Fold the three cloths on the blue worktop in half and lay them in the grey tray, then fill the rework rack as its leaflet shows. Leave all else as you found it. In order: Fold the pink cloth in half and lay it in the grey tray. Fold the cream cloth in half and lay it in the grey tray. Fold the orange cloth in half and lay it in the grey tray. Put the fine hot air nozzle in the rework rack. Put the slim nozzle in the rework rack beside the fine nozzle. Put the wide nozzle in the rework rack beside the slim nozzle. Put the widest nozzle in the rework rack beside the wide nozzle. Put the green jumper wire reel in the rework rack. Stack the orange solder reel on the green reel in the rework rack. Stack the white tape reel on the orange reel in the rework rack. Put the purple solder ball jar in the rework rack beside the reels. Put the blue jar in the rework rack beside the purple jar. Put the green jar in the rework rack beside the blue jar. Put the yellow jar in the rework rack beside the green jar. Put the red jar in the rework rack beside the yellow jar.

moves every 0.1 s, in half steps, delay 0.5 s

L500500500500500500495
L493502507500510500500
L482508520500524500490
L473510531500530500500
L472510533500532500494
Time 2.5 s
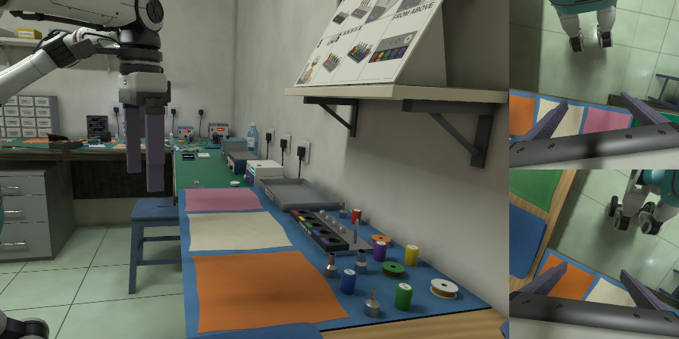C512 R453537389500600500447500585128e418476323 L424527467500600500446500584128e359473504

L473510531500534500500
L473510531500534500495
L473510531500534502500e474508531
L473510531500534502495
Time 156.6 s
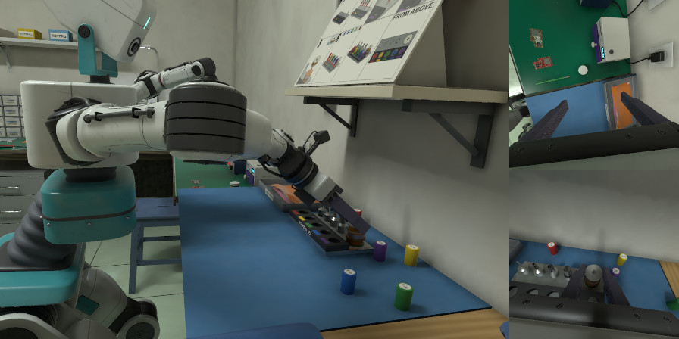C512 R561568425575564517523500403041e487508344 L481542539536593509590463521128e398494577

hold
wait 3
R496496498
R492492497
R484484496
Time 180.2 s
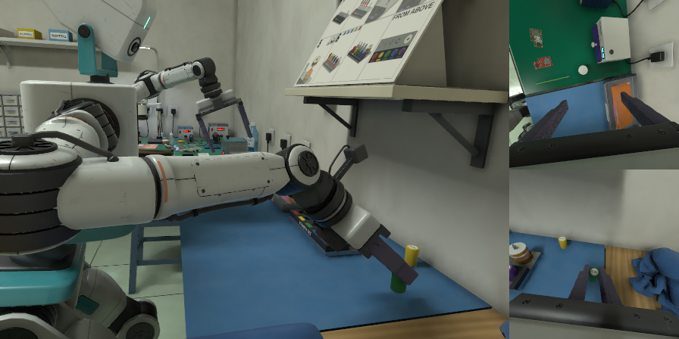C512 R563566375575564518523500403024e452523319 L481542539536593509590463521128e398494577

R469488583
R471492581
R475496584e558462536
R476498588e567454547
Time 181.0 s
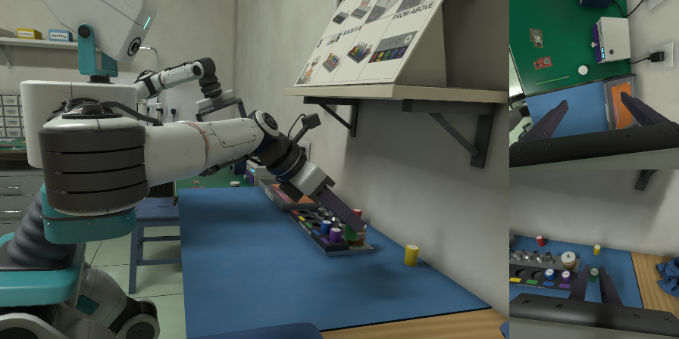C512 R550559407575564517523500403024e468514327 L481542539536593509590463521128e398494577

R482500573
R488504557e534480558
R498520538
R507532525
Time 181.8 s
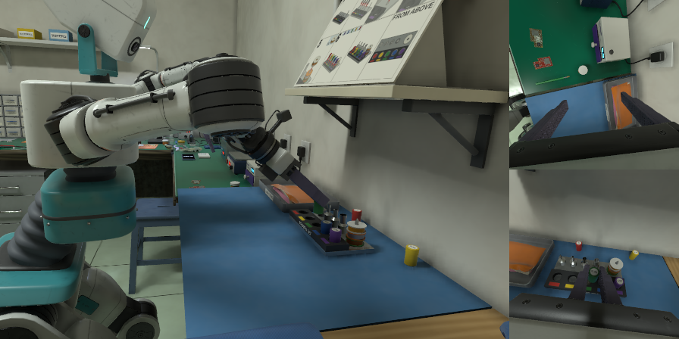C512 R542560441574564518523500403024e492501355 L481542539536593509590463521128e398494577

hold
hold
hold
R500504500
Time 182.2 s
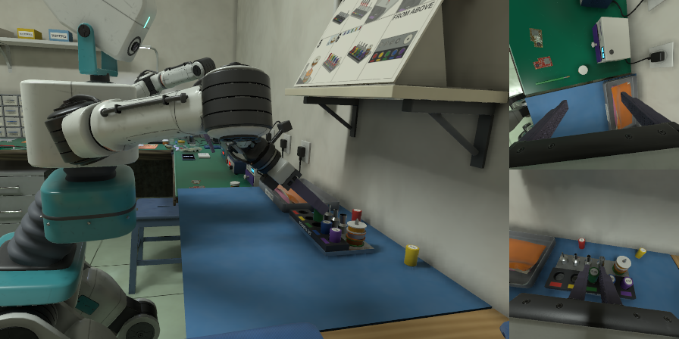C512 R543565442574564518524500403024e494503357 L481542539536593509590463521128e398494577

R500508500
R500510500
R500510500
R498510500
R498508500
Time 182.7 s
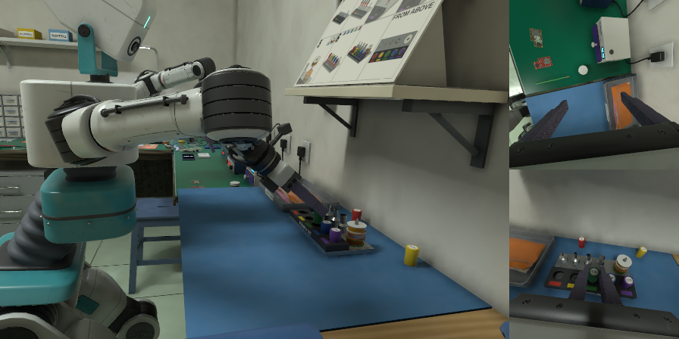C512 R543566442574564518524500403024e494504357 L481542539536593509590463521128e398494577

R500506500
R500502500
hold
hold
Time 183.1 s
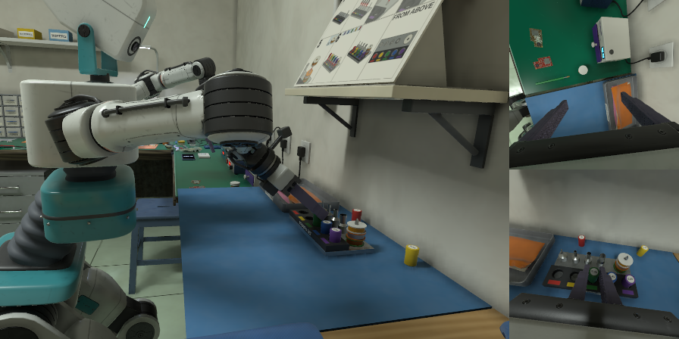C512 R543569442574564518524500403024e495505358 L481542539536593509590463521128e398494577

R500502500
R500506500
R500508500
R500506500
R500506500
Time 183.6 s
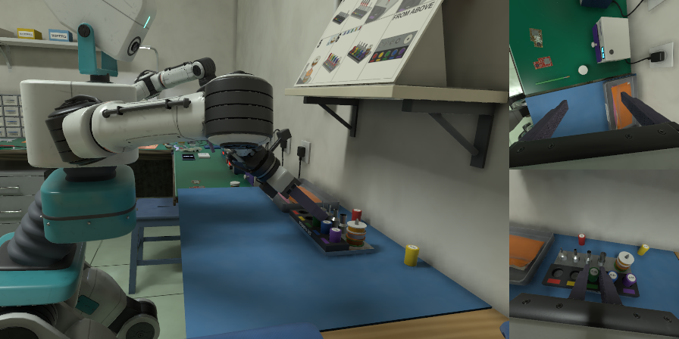C512 R543569442574564518524500403024e495505358 L481542539536593509590463521128e398494577

R500506500
R500504500
R500504500
hold
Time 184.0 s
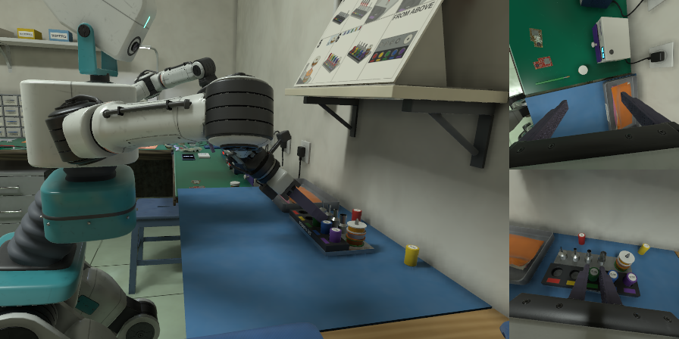C512 R543571442574564518524500403024e495506358 L481542539536593509590463521128e398494577

hold
R500502500
R500500500500500502510
R500500500500500500507
Re500492504
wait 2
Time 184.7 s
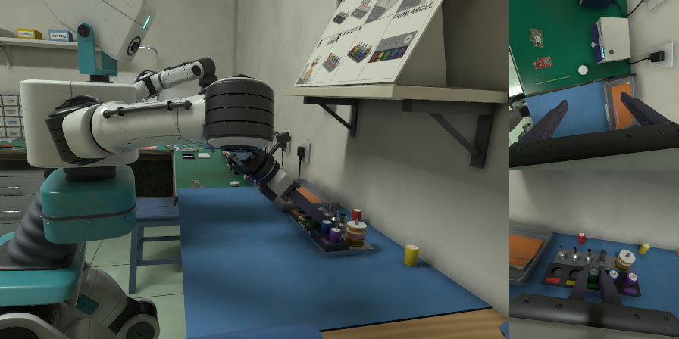C512 R543571442575564518524500403024e495506358 L481542539536593509590463521128e398494577

hold
R500498500
R494490499
R486480497
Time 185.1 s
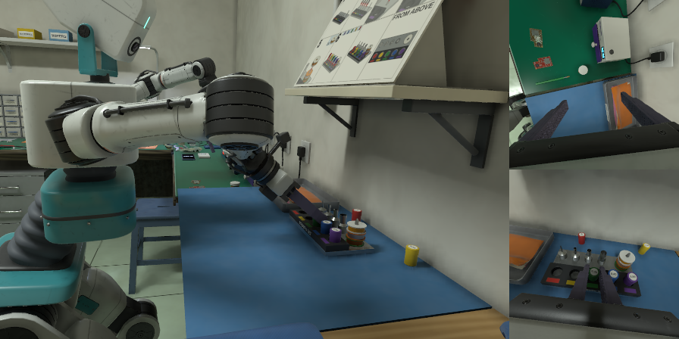C512 R543571442575564518524500403031e495505358 L481542539536593509590463521128e398494577

R475464493
R469456493
R478468496
hold
hold
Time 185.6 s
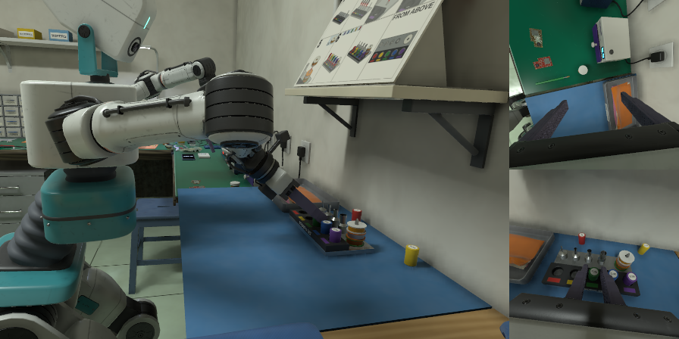C512 R542569442575564518524500403031e495504358 L481542539536593509590463521128e398494577

hold
R517496456
R533492413e443520411
R541490402e430522404
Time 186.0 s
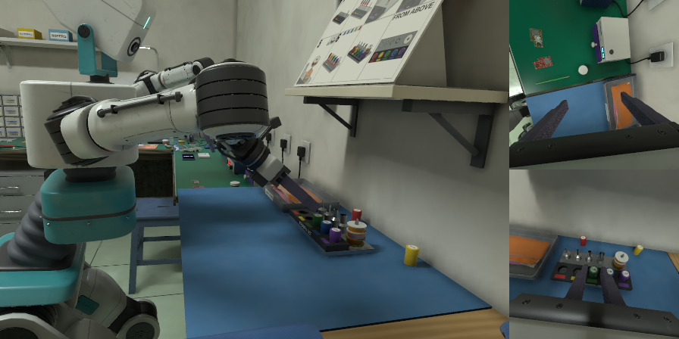C512 R537562441575564518524500403031e493502356 L481542539536593509590463521128e398494577

R541492414500500500504
R542494424
R546494430
R550498447
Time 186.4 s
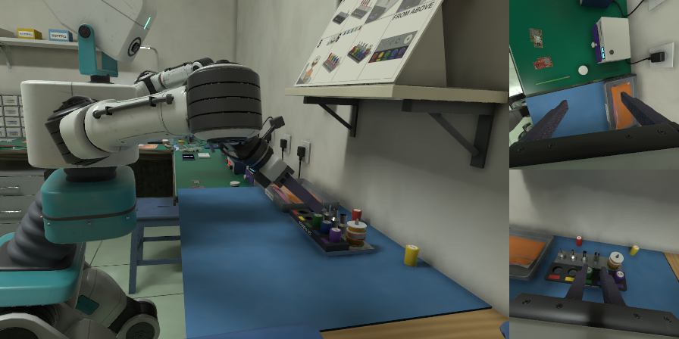C512 R541562431575564518523500403031e487504346 L481542539536593508590463521128e398494577

R556502462
R563504473
R567504479
R566506485
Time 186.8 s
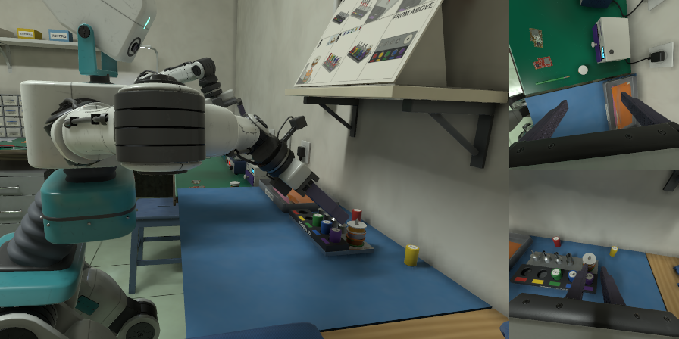C512 R550560414574564518524500403031e474510332 L481542539536593508590463521128e398494577

R563508491e522484520
R558516500e527488525
R554526506e531494529
R546538507
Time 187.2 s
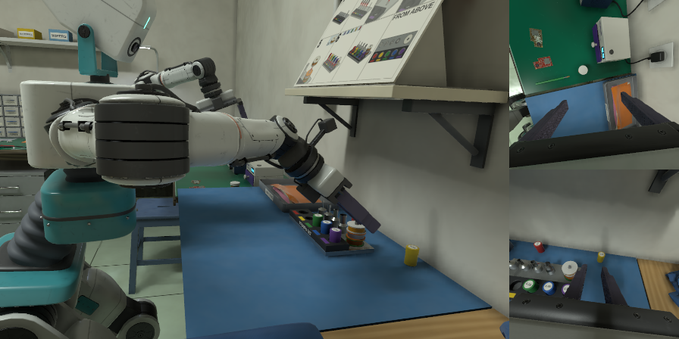C512 R564561407574564518524500403035e474511332 L481542539536593509590463521128e398494577

R540536506
R528530505
R518522504
R512516503
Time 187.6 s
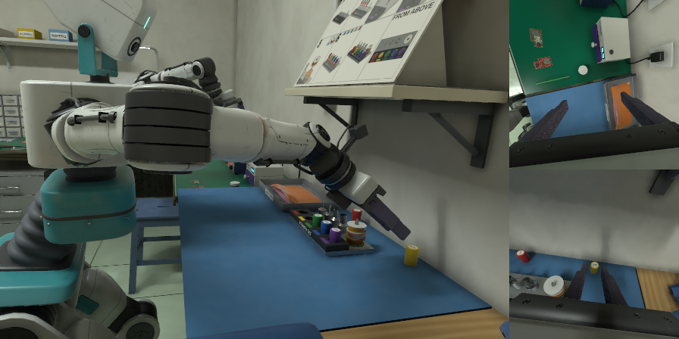C512 R577565407574564518523500403035e480509337 L481542539536593509590462521128e398494577

R510514503
R510510503
R506508503
hold
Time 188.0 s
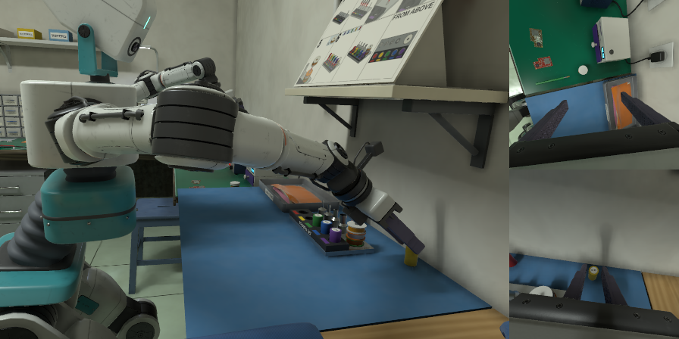C512 R584571408575564518523500403035e485510342 L481542539536593509590463521128e398494577

hold
hold
R500500498500500500494
hold
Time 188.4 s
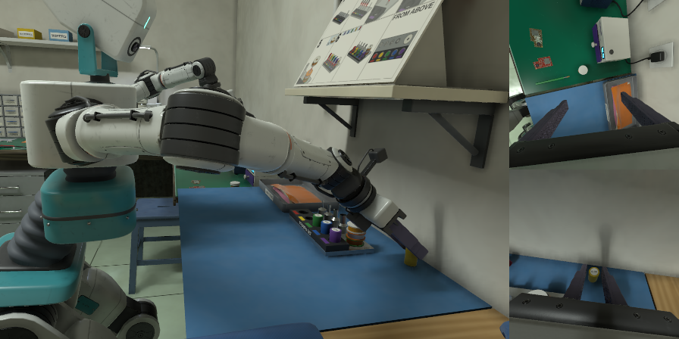C512 R585574408575564518523500403035e486510343 L481542539536593509590463521128e398494577

R502500500
hold
hold
R498500500500500500494
hold
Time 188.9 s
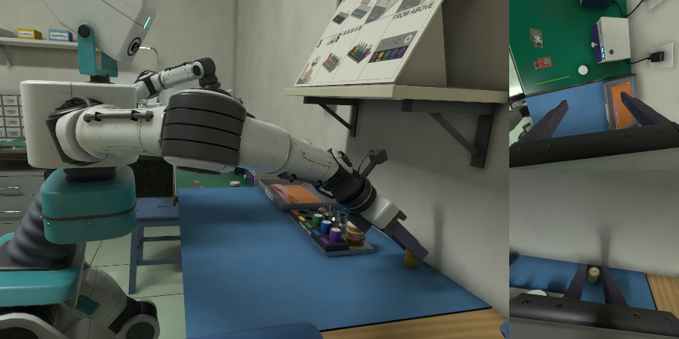C512 R585574408575564518523500403035e486510343 L481542539536593509590463521128e398494577

R500500500500500500494
hold
R500500500500500500494
hold
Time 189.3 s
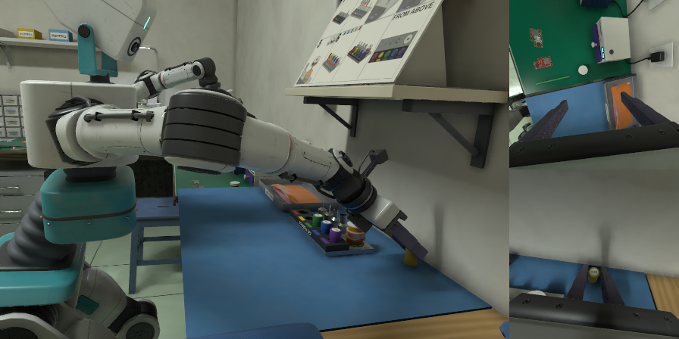C512 R586574408575564518523500403024e486510343 L481542539536593509590463521128e398494577

hold
R496488500
R490474499
R482468500
R476470499
R464470498
R452470499e475492475
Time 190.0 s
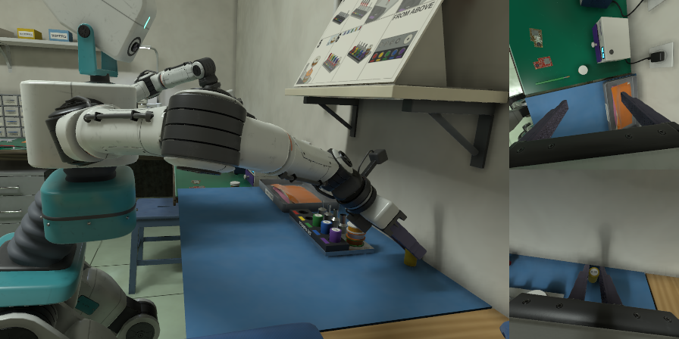C512 R585573408575564518523500403024e486510343 L482542539536593509590463521128e398494577

R436468497
R426470498500500502500
R425476502
R429484508
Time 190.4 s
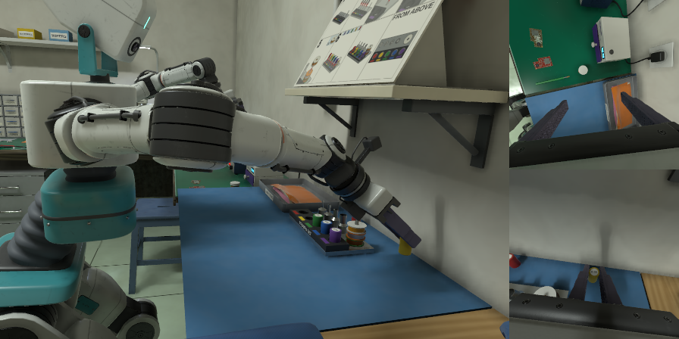C512 R580566408575564518523500403024e482509339 L482542539536593509590463521128e398494577

R433490521
R438496534
R447500547
R456500558e535474534
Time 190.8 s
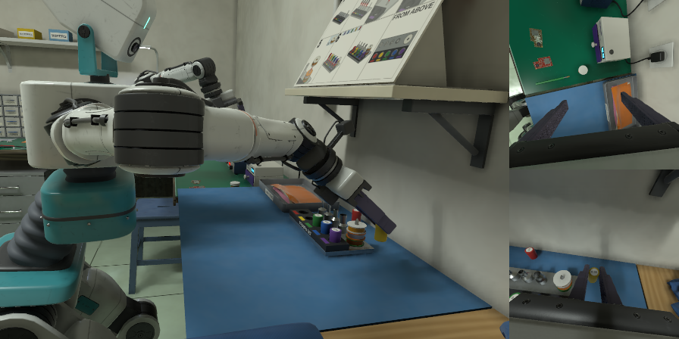C512 R564560408575564518523500403024e475510332 L481542539536593509590463521128e398494577

R466500569e547464549
R476500574e553466564
R481502580e557470572
R481500584e554472580
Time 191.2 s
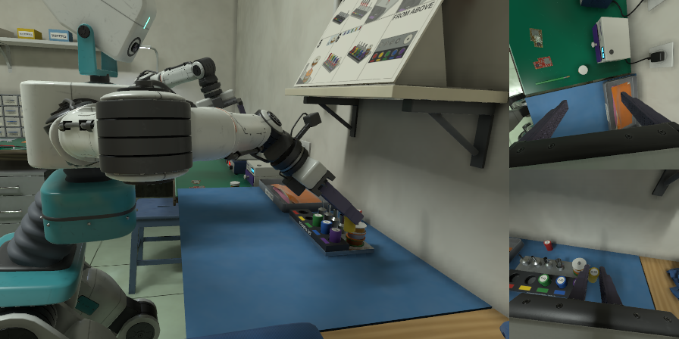C512 R551558415575564518523500403024e475510332 L481542539536593509590463521128e398494577

R481500582e547476584
R482500576e538480578
R485498565e529486569
R489502549e521492552
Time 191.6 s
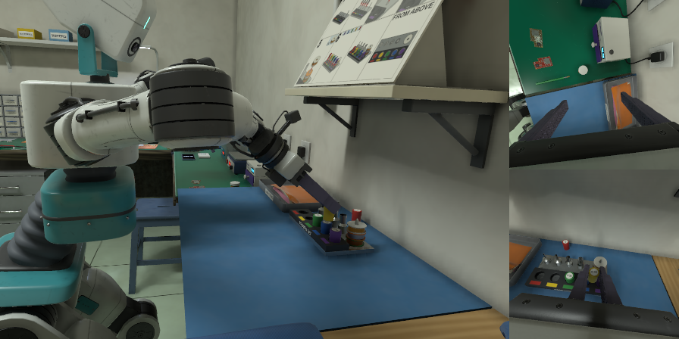C512 R545559431574564517523500403024e486502346 L481542539536593509590463521128e398494577

R494518534e516504540
R501534524e513512526
R503534512
R500522502
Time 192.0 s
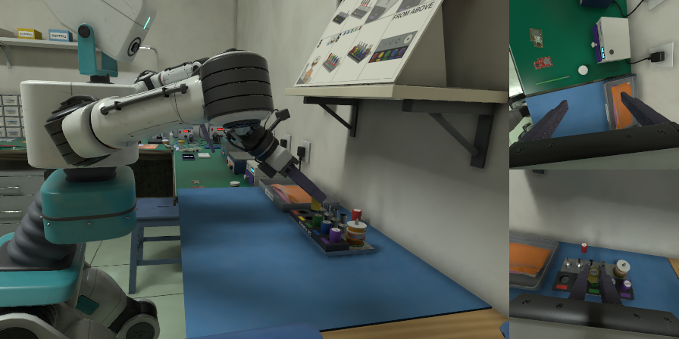C512 R541558448574564517523499403024e495498363 L481542539536593509590463521128e398494577

R500514500
R500510500
hold
hold
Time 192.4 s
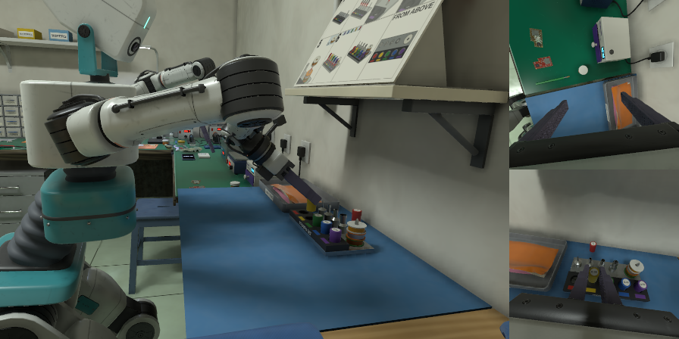C512 R541564453574564518523500403024e498500370 L481542539536593509590463521128e398494577

hold
R500504500
R500508500
R500510498
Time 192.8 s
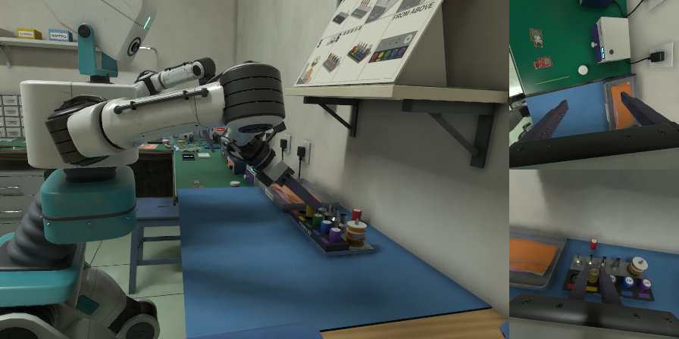C512 R541566453574564518523500403024e499501370 L481542539536593509590463521128e398494577

R500510498
R500510500
R500508500
R500504500
R500502500
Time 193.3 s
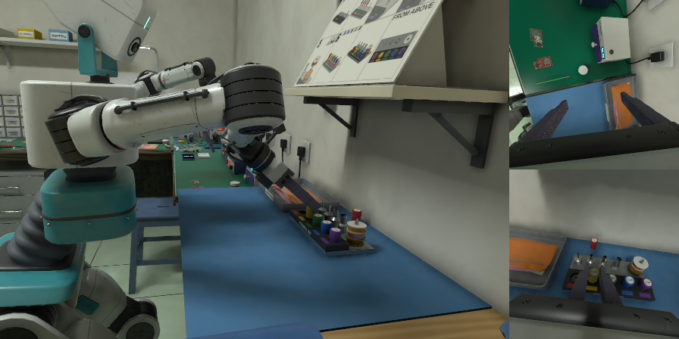C512 R541568453574564518523500403024e499502370 L481542539536593509590463521128e398494577

hold
hold
R500502500
R500506500
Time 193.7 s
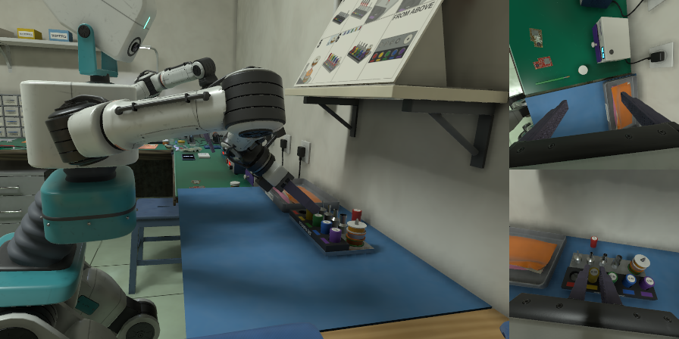C512 R541569453574564518523500403024e499503370 L481542539536593509590463521128e398494577

R500508500
R500506500
R500506500
R500506500
R500504500
hold
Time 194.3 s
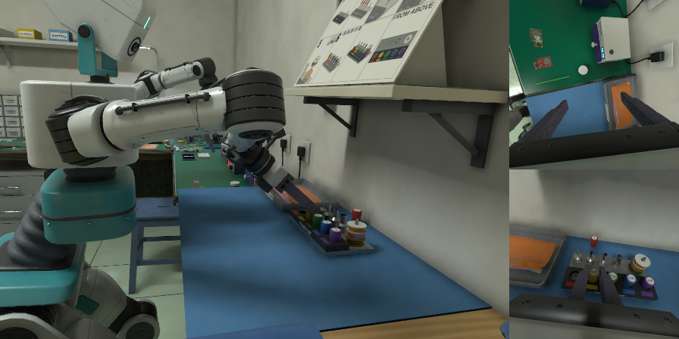C512 R541570453574564518523500403024e499503370 L481542539536593509590463521128e398494577

hold
R500502500
R500502500500500500510
R500500500500500500507
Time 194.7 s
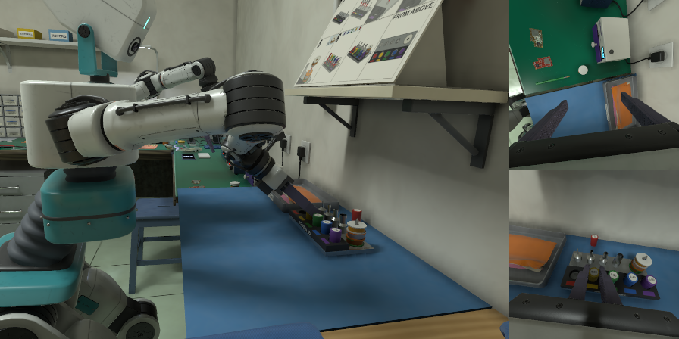C512 R541571453575564518523500403024e500504370 L481542539536593509590463521128e398494577

hold
R500500500
R500498500
R496490498
R492478497
R488460497e492476495
R486452497e490470495
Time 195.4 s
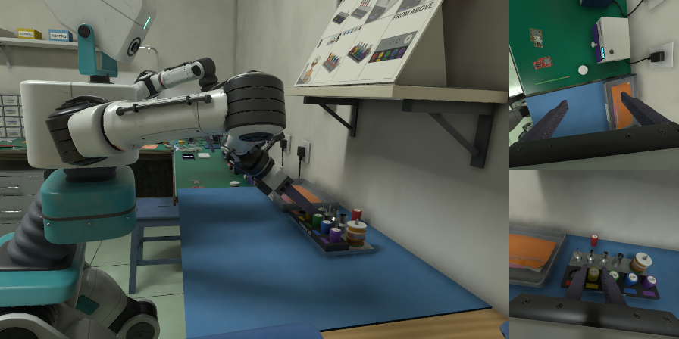C512 R541571453575564518523500403031e500504370 L481542539536593509590463521128e398494577

R490468499
R496490500
hold
hold
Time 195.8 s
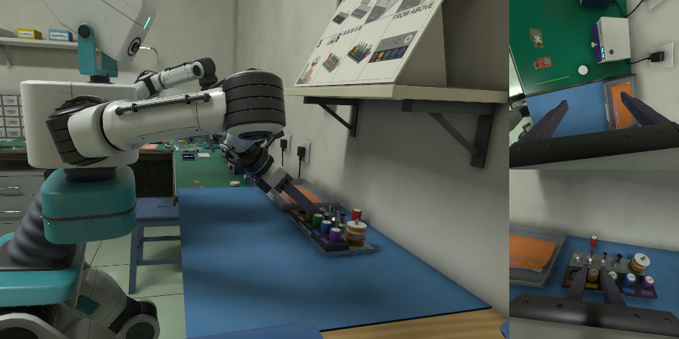C512 R540568453575564518523500403031e499501369 L481542539536593509590463521128e398494577

R517492508
R534486518500500500504
R542488521
R546494519
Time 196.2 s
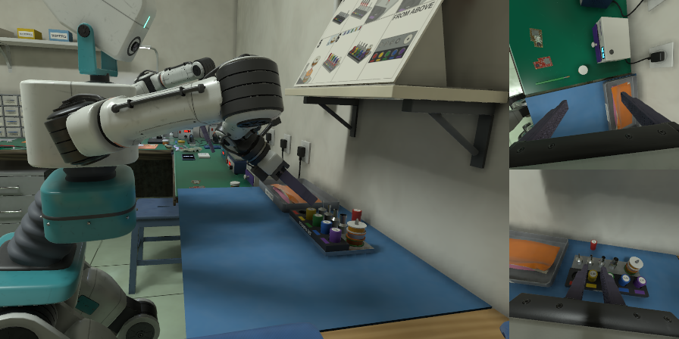C512 R538562452575564518523500403031e498499369 L481542539536593509590463521128e398494577

R552498520e504498517
R554502518
R557506516
R557512516
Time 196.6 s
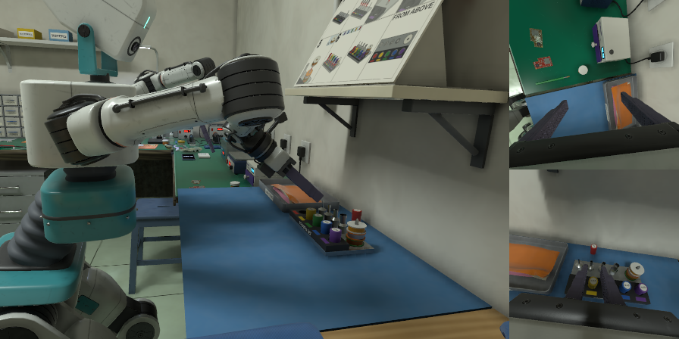C512 R544560455575564518523500403035e498498370 L481542539536593509590463521128e398494577

R557520516
R553530514
R545538511e508518521
R537540508
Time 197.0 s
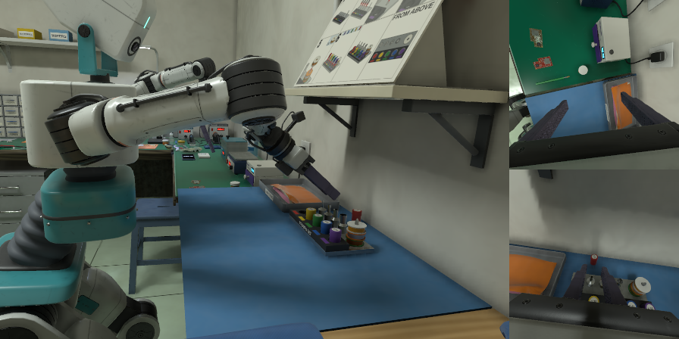C512 R556560459574565517523500403035e500499374 L481542539536593509590463521128e398494577

R527532507
R518524504
R514518503
R512514503
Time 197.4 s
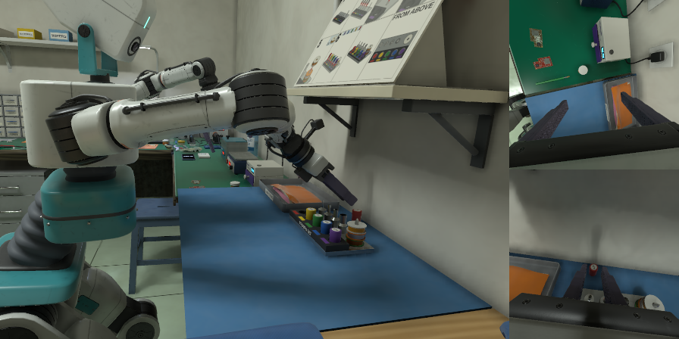C512 R568567462574565517523500403035e502503379 L481542539536593509590463521128e398494577

R508510503
R504508502
hold
hold
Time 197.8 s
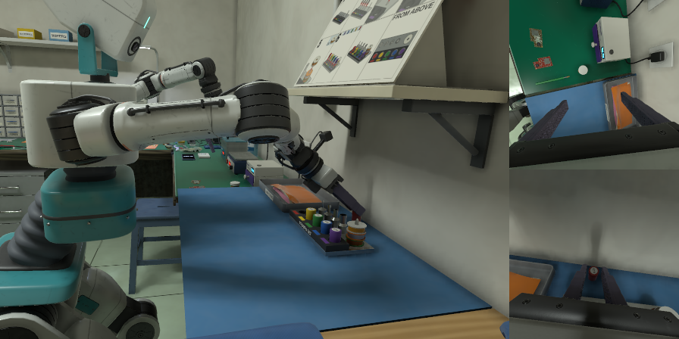C512 R572573463574564518523500403035e503507382 L481542539536593509590463521128e398494577

hold
R500498498500500500494
hold
R500500500
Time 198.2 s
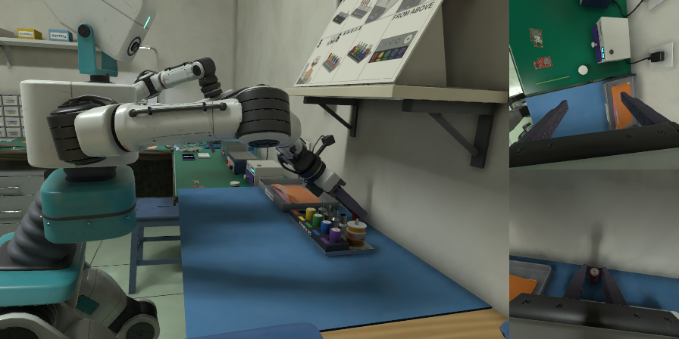C512 R574574464575564518524500403035e503508383 L481542539536593509590463521128e398494577

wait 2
R500500500500500500494
hold
R500500500500500500494
hold
